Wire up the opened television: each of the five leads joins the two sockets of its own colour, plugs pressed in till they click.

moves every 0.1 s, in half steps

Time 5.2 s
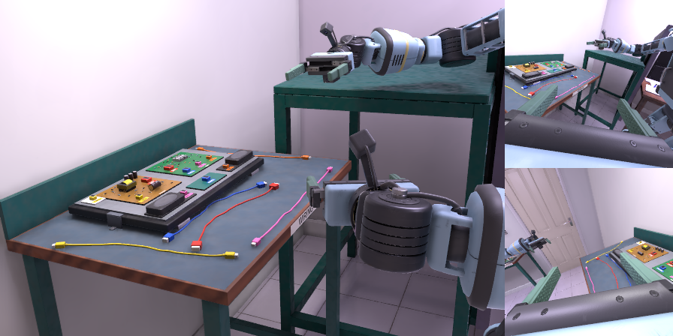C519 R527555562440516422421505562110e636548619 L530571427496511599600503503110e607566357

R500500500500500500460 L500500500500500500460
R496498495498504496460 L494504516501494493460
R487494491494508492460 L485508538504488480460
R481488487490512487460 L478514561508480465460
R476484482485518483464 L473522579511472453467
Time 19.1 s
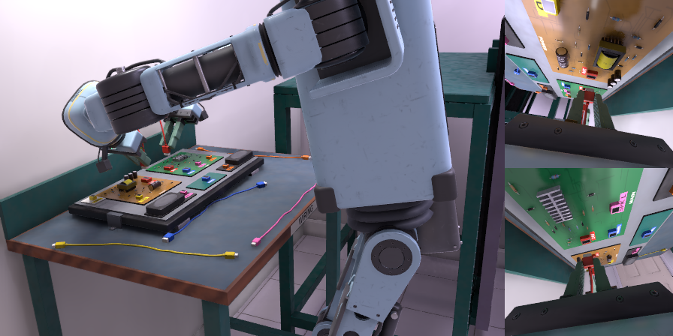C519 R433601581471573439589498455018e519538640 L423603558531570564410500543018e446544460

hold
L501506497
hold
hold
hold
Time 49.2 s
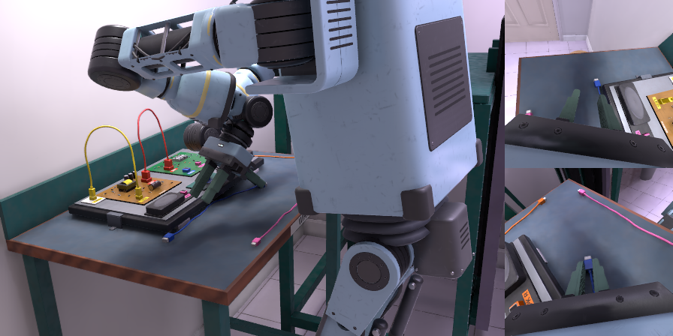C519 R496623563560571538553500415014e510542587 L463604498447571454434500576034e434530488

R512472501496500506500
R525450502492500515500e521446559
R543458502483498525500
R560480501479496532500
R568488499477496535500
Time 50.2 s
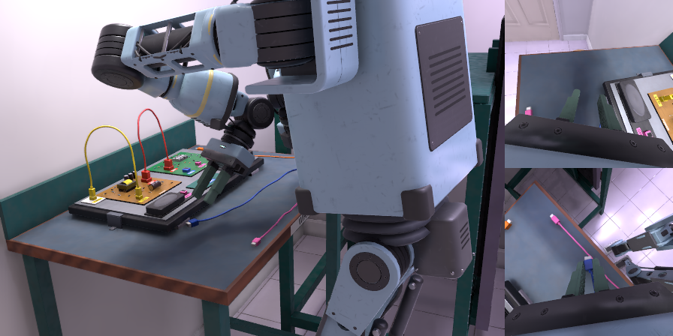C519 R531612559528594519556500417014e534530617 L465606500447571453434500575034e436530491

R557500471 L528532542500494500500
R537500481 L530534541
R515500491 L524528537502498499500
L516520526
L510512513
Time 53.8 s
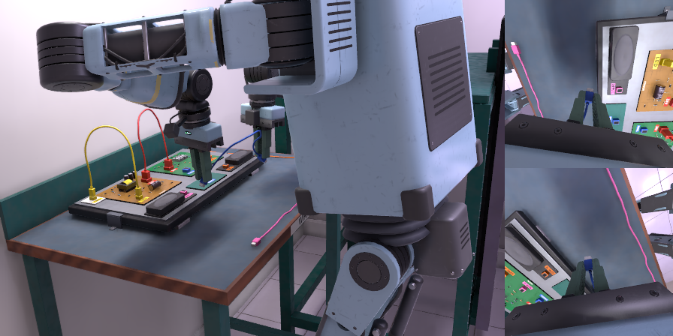C519 R494603563493599491572499431014e543523624 L464603523509599509424501565015e424526455

R386452526464476537500e547498520 L496488572547476463500
R385456527461476536500e533512513 L499474573549476464500
R385472527460478532500 L501474572550476466500
R384484530461480529500 L501476572547476469500
R390500529464482528500 L497486574538482478500e507532497
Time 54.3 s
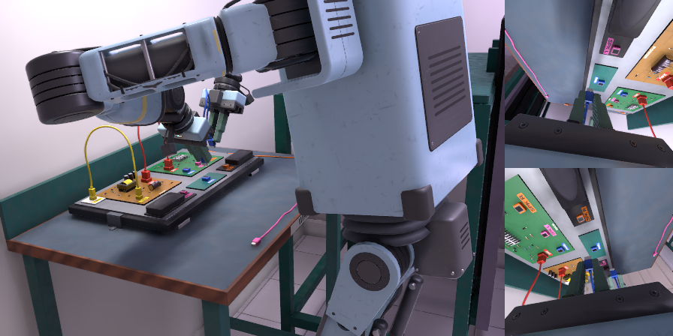C519 R463595570472584453585499447014e548529626 L463596543529578555412500547015e425535442

R403516528467482524500 L496498577526488486500e505526526
R422530523474486516500 L496514563516494492500
R448544515485492509500 L498536538
R471544505492496506500 L499540516
R491530500 L500526504
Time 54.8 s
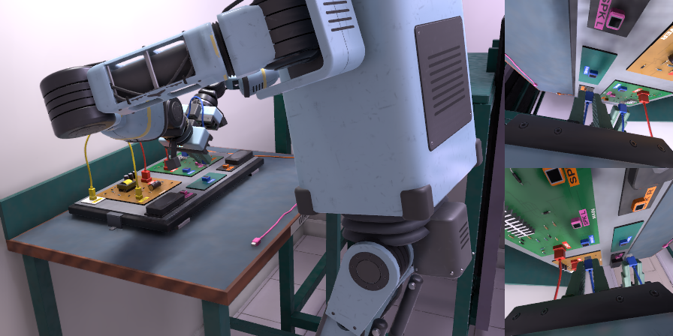C519 R447604574468570436589500455014e540545617 L462603555530571564410500543015e427542448

R499514498 L500514500
R500506500
R500504500
hold
hold
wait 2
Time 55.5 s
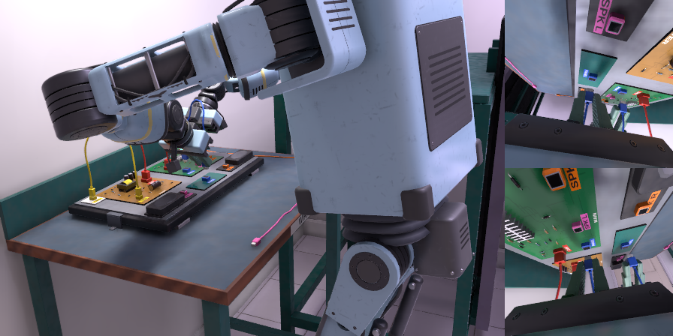C519 R447605574468570437589501455014e539547616 L462604555530571563410500543015e427543449

hold
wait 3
R500510500 L499510498501498497500
R499518498498500501500 L497522499
R501520497 L497522499501498497500
R500514500 L499516498
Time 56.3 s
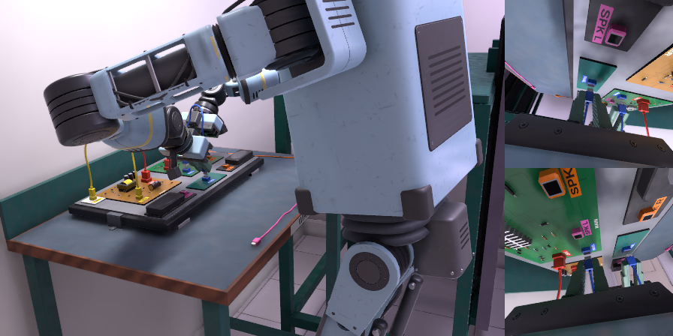C519 R447608574468570436589501455014e539549615 L461608555531570564409501542015e428545448

R501514502 L500512500500500500500
R500512500 L500512500
R500512500 L500514500498500501500
R500514500502500499500 L500516500
R501522502505500497500 L502522499496500502500
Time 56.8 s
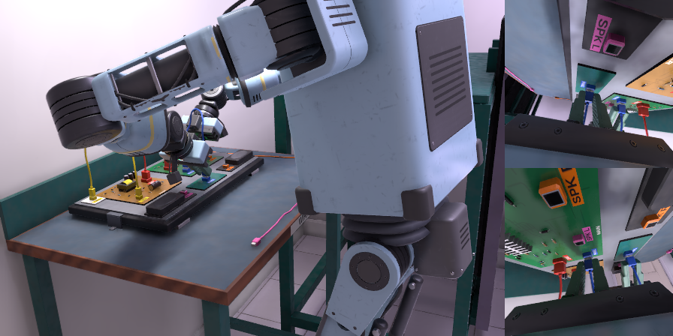C519 R447611574467570437589501455014e539550614 L461610555530570564409501542015e428546449

R501530502507500497500e489498496 L501530497492500502500
R502526504 L499524498492500502500
R502524504505500496500
hold
hold
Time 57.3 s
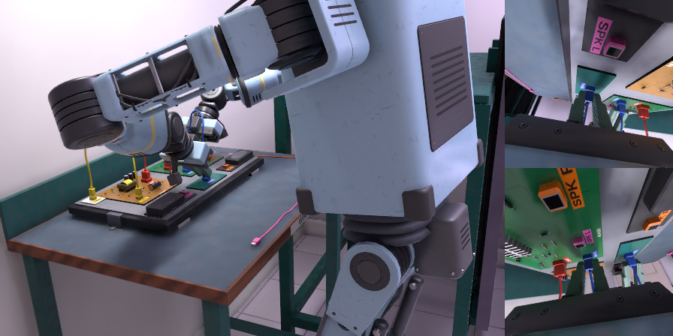C519 R447612574468570437589501455014e538550614 L461611555530571564409501542015e429547449

R501512502504500498500 L500514500496502500500
R500502500500500500516 L502504499499502498516
R500500500 L502500499
L501498502498500501500
hold
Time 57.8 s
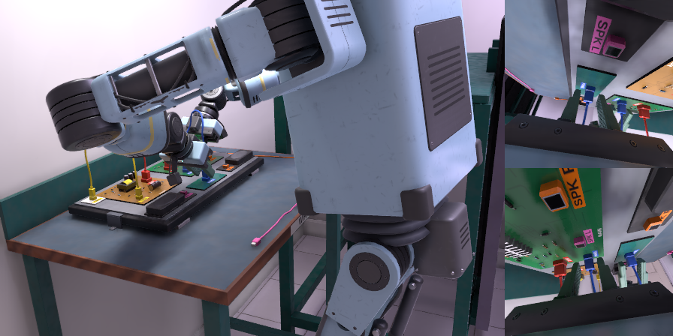C519 R447611574467570437589501455030e539550614 L461611555531570564409501542031e428547449

hold
hold
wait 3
R502504499
hold
hold
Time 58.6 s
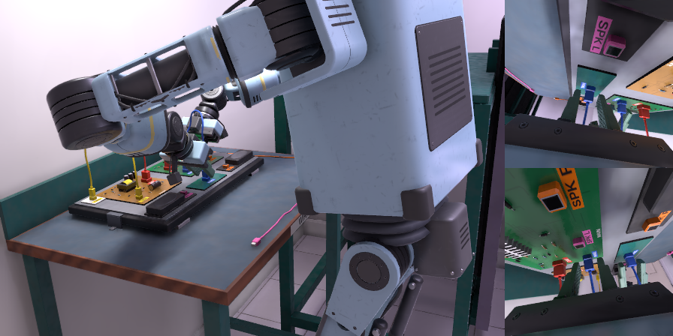C519 R447612574468570437589501455030e539550614 L461611555531571564409502542031e428547449

hold
R512486516 L494488483
R527472534 L487472462e491474462
R553464539 L492462440498500501500e490464441
R581468533503500497500 L509462423493500503500e495466432
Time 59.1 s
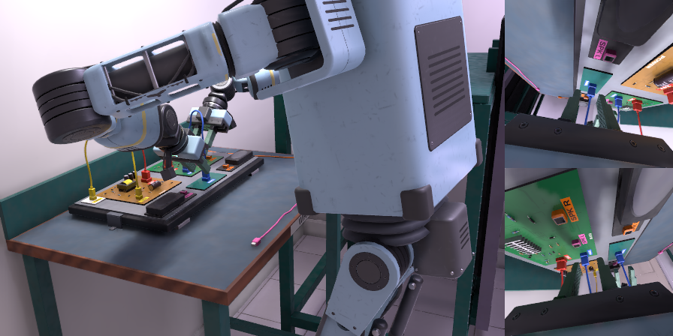C519 R456606581468571437589501455030e546547620 L460604545530572563409502542031e427542441

R603478523519500489500 L524468414476502511500e496462453
R613488505535498481500 L537476414458502519500e492458493
R616500494549498473500 L545484417446502527500
R619508491559500466500 L549490420439500530500
R618508489563500464500 L551492424439500530500
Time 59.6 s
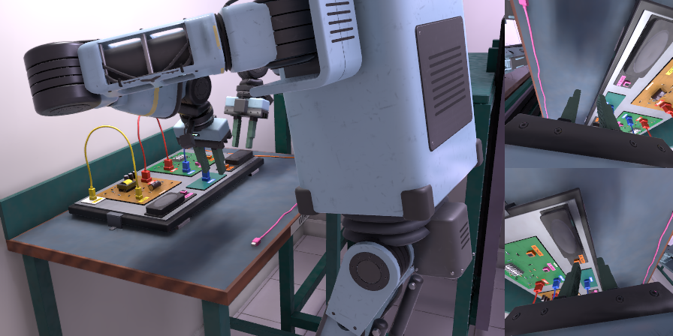C519 R487604582486595473590500456030e561530630 L472599522513596525409501542031e425532442

R618508489563500464500e470452496 L552494423437502531500e499472622
R618506489565500465500e448464489 L554494422437502531500e511476638
R617506492565500465500e430482477 L552492423437500531500e525488640
R617508492564500466500e414502467 L552496421437500531500e540504638
R617510492564500466500e404520454 L552498421437502531500e553514634
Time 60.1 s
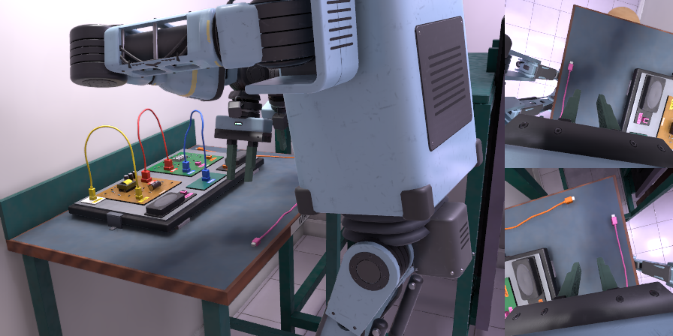C519 R520606579516593532590499455030e547523626 L486597500485593468410500543031e429528476

R611518497562500467500 L547506421441502530500e564510624
R601526504557498471500 L537516423446502527500e565520602
R576536511539498480500 L522528439461500520500e547538558
R544540515521500488500 L508534456477500513500
R521530512509500496500 L500526476489500505500
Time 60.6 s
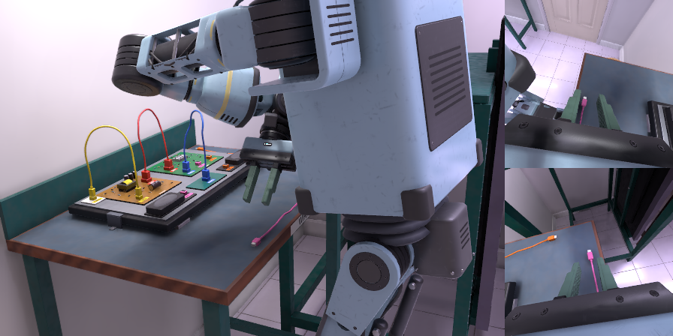C519 R540614582531571563590500456030e532536615 L493603484469571437410499544031e442535498

R510520507 L499518487
R502508504 L498510496
hold
hold
hold
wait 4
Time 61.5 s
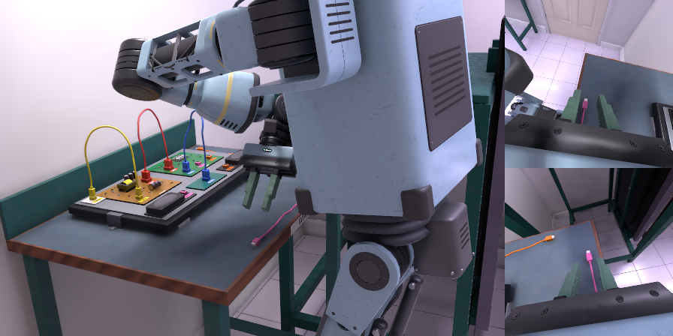C519 R541616583531571563590500456030e532538614 L493605483469571436410500544031e442537497

R505514511
R511528524502498499500
R514532526
R514528525
R508518518
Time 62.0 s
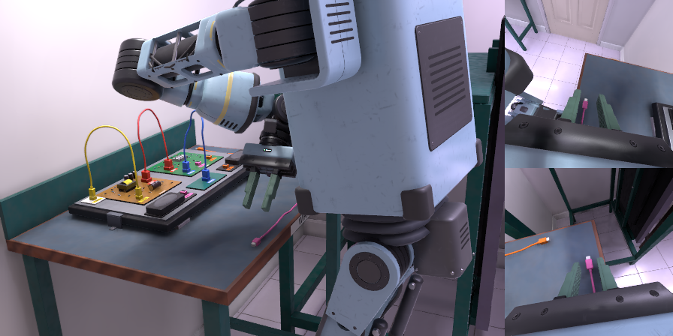C519 R544622588531570564590500457030e536540616 L493605483469571436410500544031e442537497

R504510509
R502504504
hold
hold
R500500500500500500469
hold
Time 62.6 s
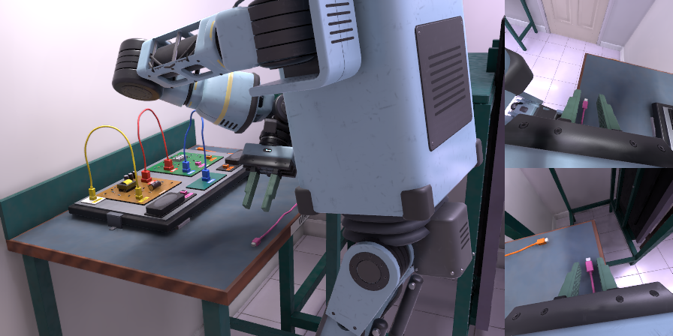C519 R544623589531570564590500457023e537540617 L493605483469571436410500544031e442537497

hold
hold
hold
hold
R493480499491498504500 L503506505
R483460501482494508500 L506514513
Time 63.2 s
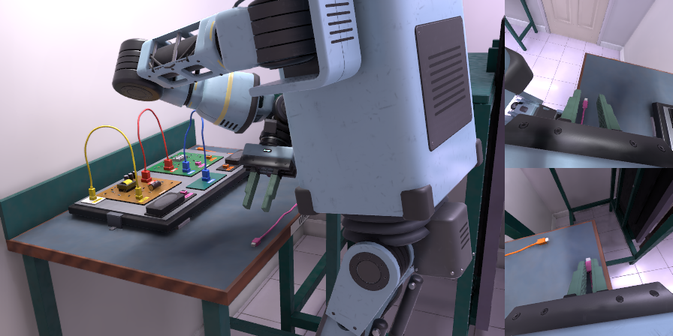C519 R543622589530572562591500457011e538538618 L493605484469571436410500544031e442538497

R468462506466490516500e567436548 L509522515
R453474508452488520500e619452562 L511526519
R444482508444486522500e651478555 L512526521
R443488511444484522500e643486537 L509526520
R446490512449484519500e609482520 L507522515
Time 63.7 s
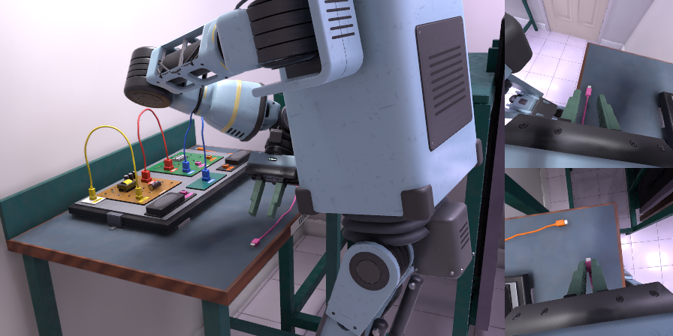C519 R531614591510596527595499469011e567527632 L496612489469570436410500544031e446542501

R447492509455488517500e575480509 L505516511
R453496508466492512500 L503510507
R464496508479494507500 L502504504
R479498503
R494500501498500501500
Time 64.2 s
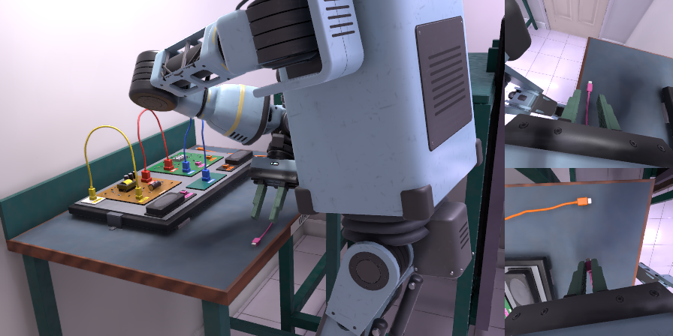C519 R520613593500600500597500476011e577524633 L496614491469571436410500544031e448544502

L500500500
R502500499500500500500
R500500500 L499502498
L489516485500494500500
L480530472500488500500
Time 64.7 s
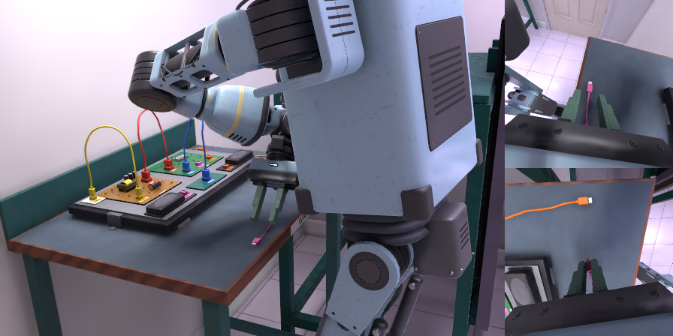C519 R520613593500600500597500476011e577524633 L496616489470571436409500542031e447544500

L481532469
L487526473
L492518484
L496510491
hold
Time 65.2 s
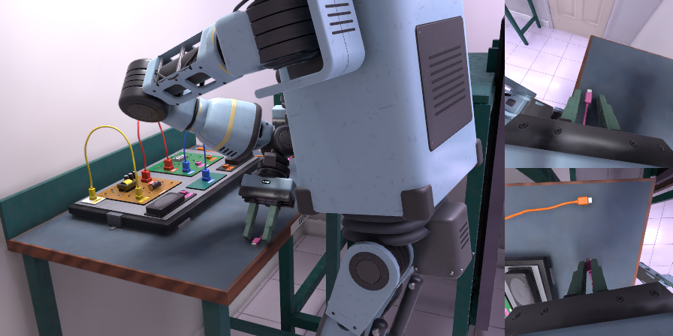C519 R520613593500600500597500476011e577524633 L492622483473571435408500539031e444547495

hold
L500500500500500500469
hold
hold
hold
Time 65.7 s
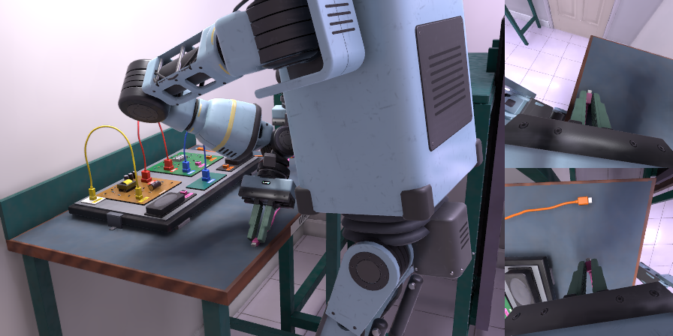C519 R520613593500600500597500476011e577524633 L492622483473571435408500539011e444547495

hold
hold
R493480499498500501500 L497474503
R484458499496500500500 L492446510
R462444498488504503500 L480422523505500497500
R443442496478506506500 L471412533515500493500
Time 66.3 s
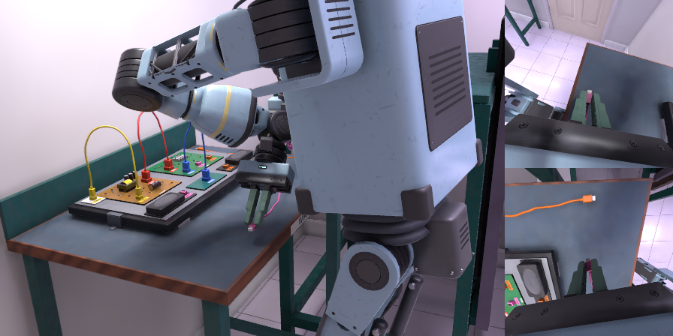C519 R516605593499600496597500475011e577521633 L490612486473572436408500539011e441540494

R421450495471508509500 L458420548538500482500
R408466492469508510500 L448440559558502473500
R399480492467508511500e452508496 L440460570568502471500
R399490492467510511500e451516494 L437478573569502468500
R398494494466510513500e449528490 L436488576571504467500
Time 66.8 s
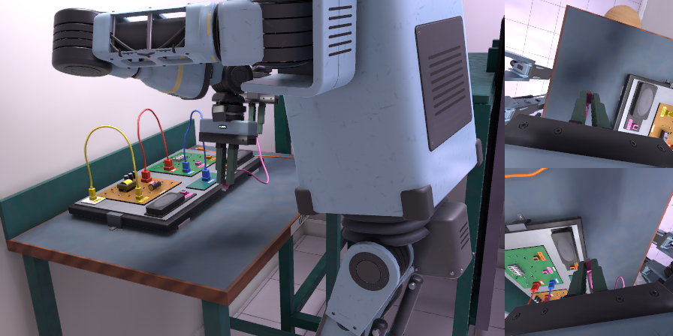C519 R491597591489594467594499467011e567522632 L476597502493598482408501540011e425521463

R398496494467510515500 L436494576569504468500
R400500493469510514500 L438500575569502468500e505520354
R400504493469510514500 L436502576569502468500
R409510494474508514500 L440506570563502469500
R418518494475508514500 L444512564559502470500
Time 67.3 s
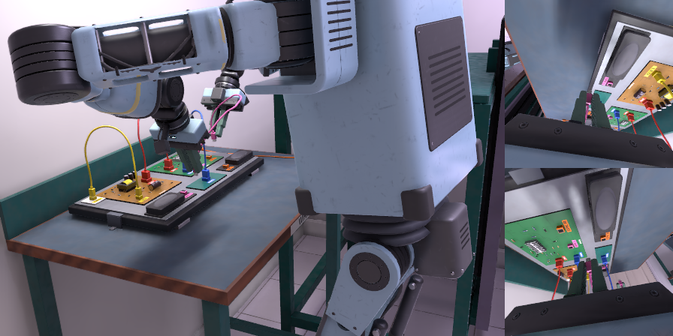C519 R463597588475578443591500459011e552534626 L458596523522587544410501543011e426526428

R438530495482506508500 L454526552545500479500
R463542497489504505500 L463540539527498487500
R485536500e484520485 L480540524513500494500
R496524502 L495528509
R498508501 L503514501
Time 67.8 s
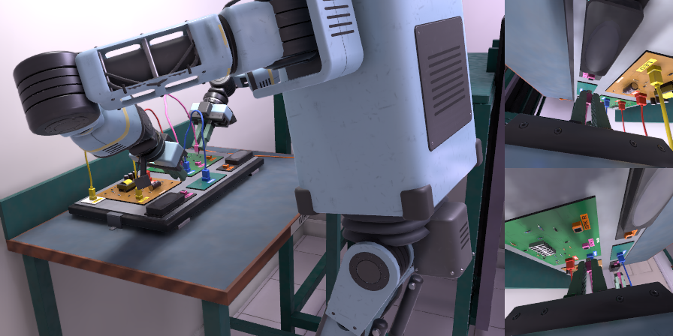C519 R454605588469571436590500456011e544542621 L450604532530571564410499544011e428535426

hold
hold
hold
hold
L500500500
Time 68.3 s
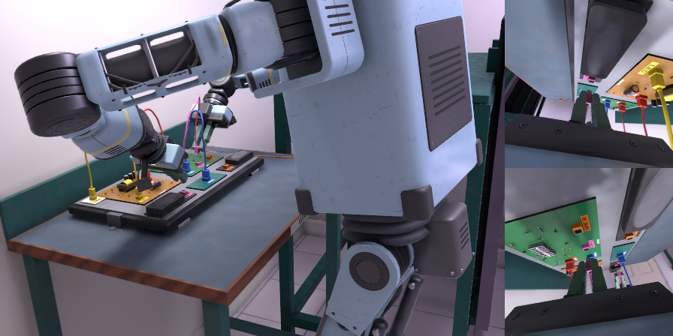C519 R454606587469571436590500456011e544543620 L450605531531571564410500544011e428535426

hold
hold
hold
hold
hold
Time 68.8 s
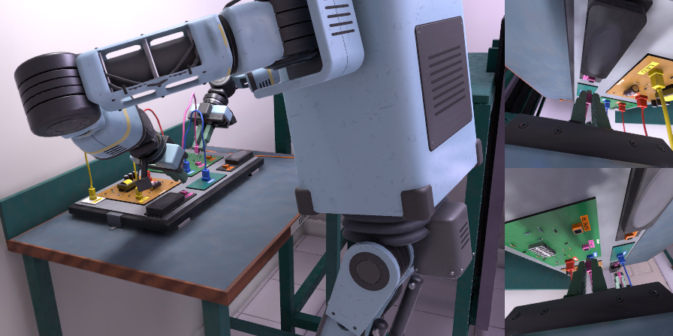C519 R454606587469571436590500456011e544543621 L450605531531571564410500544011e428535426

hold
hold
hold
hold
hold
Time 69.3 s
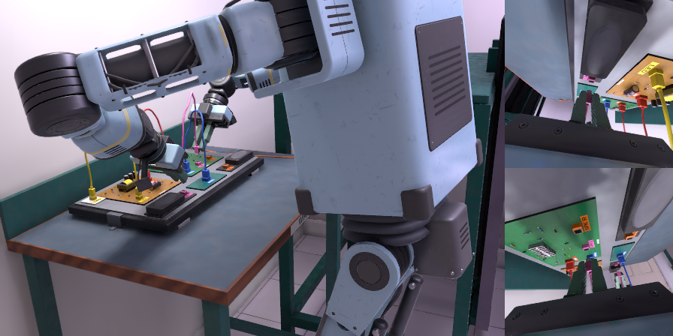C519 R454606587469571436590500456011e544543620 L450605531531571564410500544011e428535426

hold
hold
hold
R500510500501500502500 L498510501501498497500
R500520500 L497520499503496497500
R500520500498502501500 L499520498
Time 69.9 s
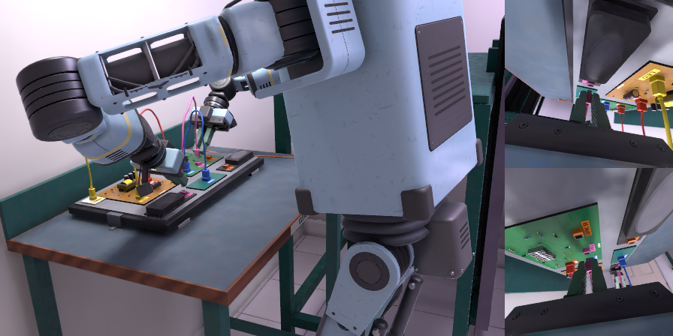C519 R454609587469571437590500456011e544544620 L450608531531570565409501542011e428536426

R498514501 L500514500
R500512500 L501514502
R500514500 L500514500
R500514500502500499500 L499512498498500501500e499498507
R500514500504500498500 L499516498e498498510
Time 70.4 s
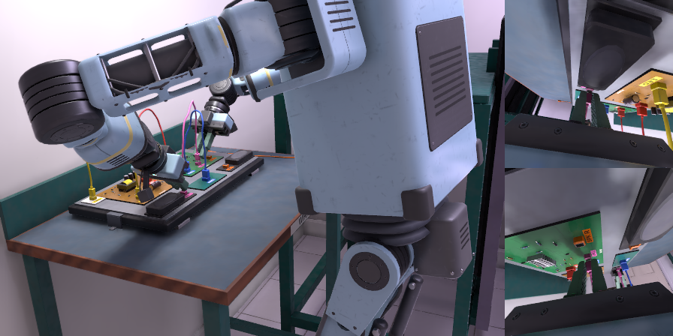C519 R454611587468570437590501455011e544546619 L450610532530570565409500542011e429538427

R501522502505500497500 L498526496494500501500
R502530504507500497500 L498532496492500502500
R502524504 L498528496
hold
hold
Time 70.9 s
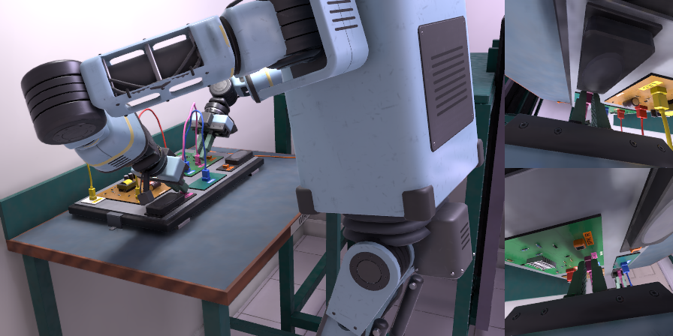C519 R454612587468571437590501455011e543547618 L450611531530570565409500542011e429538428

R501514502503500497500 L499514498494500501500
R501504502499500498516 L500504500497500499516
R501500502 L500502500
hold
hold
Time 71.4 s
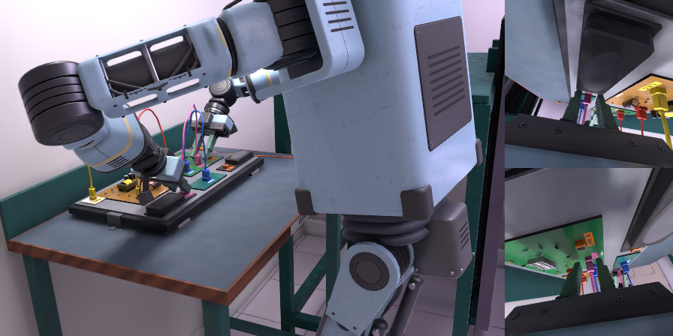C519 R454612588468571437589500455027e544547619 L450611532530570565409501542027e428538428

hold
hold
hold
hold
R507488515 L493484479
R515474533502498499504 L484466457498502501504
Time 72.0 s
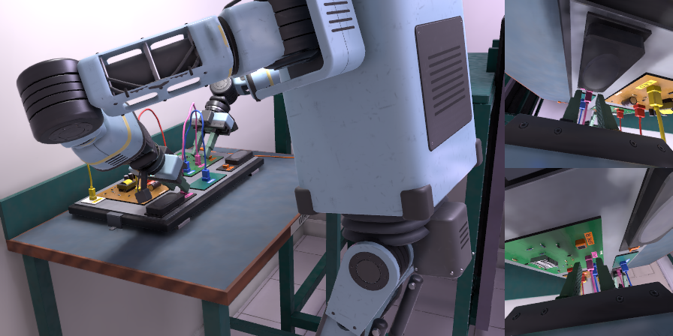C519 R455610590469571437590500456027e544546619 L449609528530570564409501542027e429537426

R522462552509490496500e506462517 L489450434495504503500
R525464563520480491500e491450513 L503442421493506503500
R523462573534470487500e475444503 L517440428491508504500
R521464578542464485500e462442494 L522444452491508504500
R516468583545460488500e462444489 L487464515491508504500
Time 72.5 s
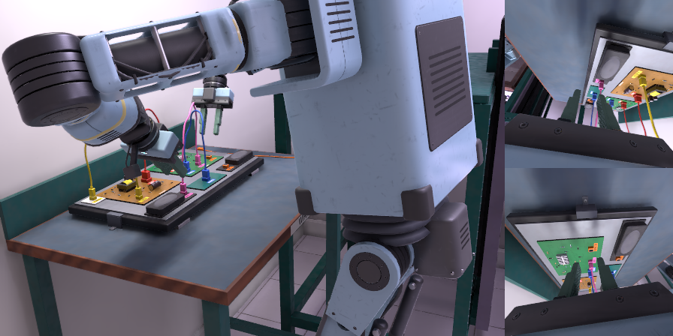C519 R460599609489588454598501480031e541533621 L451593513531576557412500547031e434527408

R516474583547460492500e469452490 L453480566491508504500
R512478578543464493500e481458493 L468464555491508504500
R510478570539468498500 L499438516494506505500
R511484552526478499500 L521446484497504503500
R509486538515488500500 L526460475499502503500
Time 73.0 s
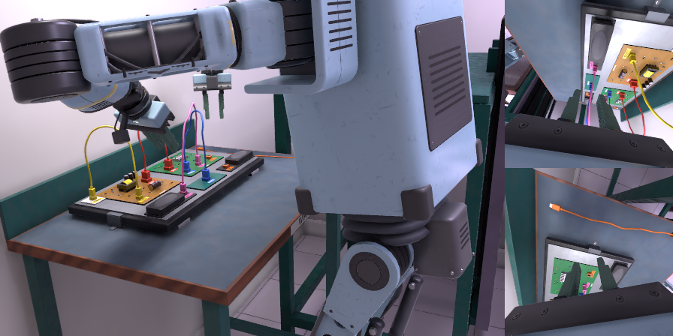C519 R463593628501599484600500508031e536523620 L448582519531580551415500552031e430523417

R504494522 L517482483
hold
hold
hold
B499500501
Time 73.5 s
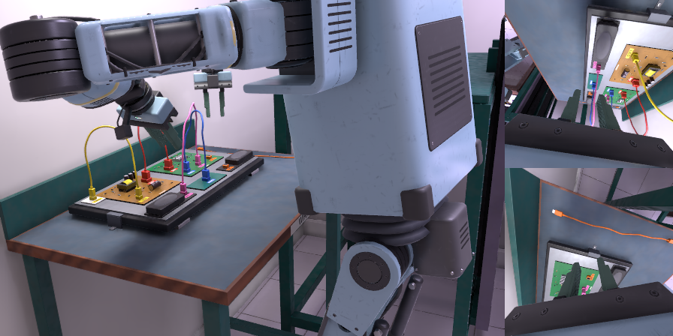C519 R463593629501599486600500509031e536522620 L449580518531581550415500552031e431522415

B493504511
B483511528
B473517544
B467520551
B469519548
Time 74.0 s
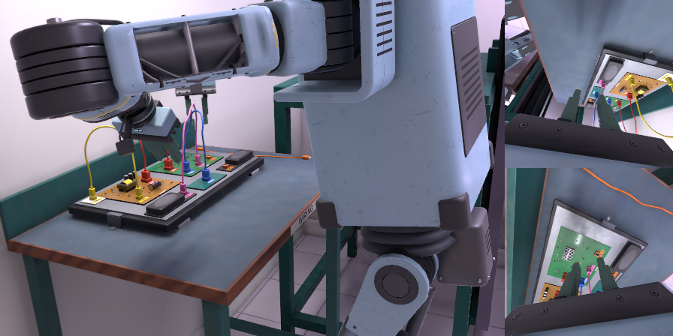C519 R452593603503599486597500523031e527522607 L453580490524580554408500540031e446522390

R502502504 B477514536
B490506517
hold
hold
hold
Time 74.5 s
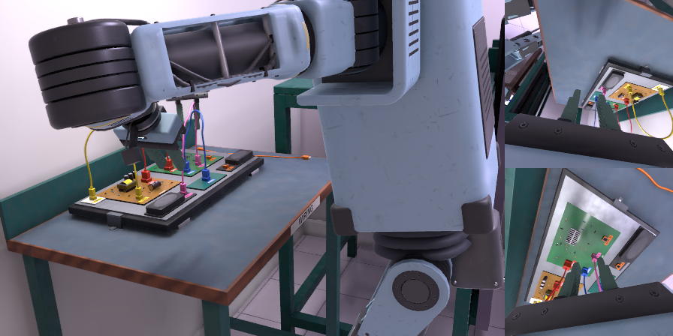C519 R448594595504599486596500527031e522522598 L455581483521581555407500536031e456522377

hold
hold
hold
hold
R505506526505494502500 L497496499
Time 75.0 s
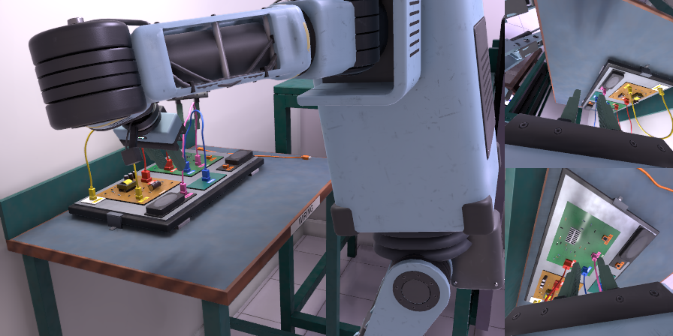C519 R449593595504599487596500528031e522522598 L455581482521581555407500536031e456522377

R511512552515488504500 L497492497
R517518574529474511500 L496496500
R518524586542460518500 L496504502498502501500
R519526597549454526500e561484547 L497512503495504503500
R519526599549452530500e573488548 L501516506493506503500
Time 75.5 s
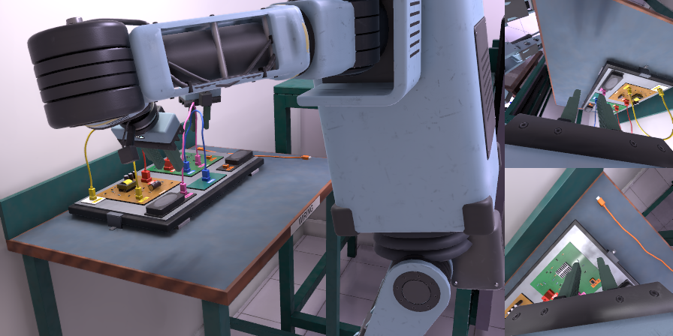C519 R453599618486597520582500558031e532521607 L454581482522582553407500538031e455522378

R520526601545452536500e586502548 L503518505493506503500
R517528598543452540500 L503518505493506503500
R511538594537454542500 L503520505493506503500
R504546589530456541500 L503520505493504503500
R496548568519472527500 L503514505495504503500
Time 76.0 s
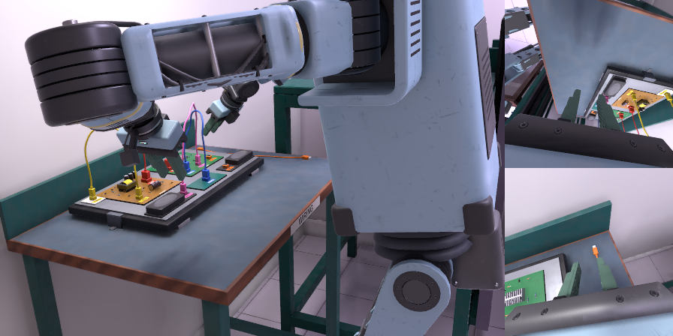C519 R456610644441573534550500587031e553527616 L455586484522586546410500543031e452522383

R490546544508488512500 L502510504
R486532522
R492520510 L499504498
R495508504 L500502500
hold
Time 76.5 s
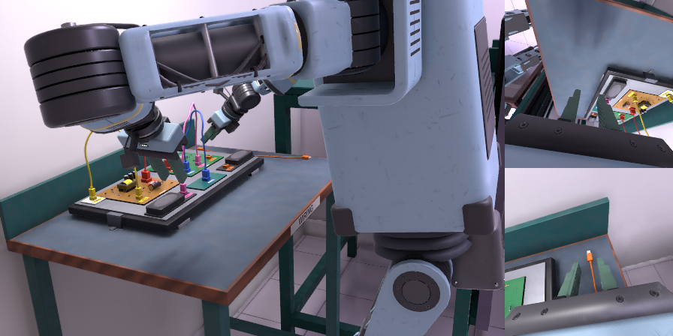C519 R453616648438571533547500588031e550533614 L455588484522586545410500543031e451523385

hold
hold
R488518508
R476534515500502500500
R474536516
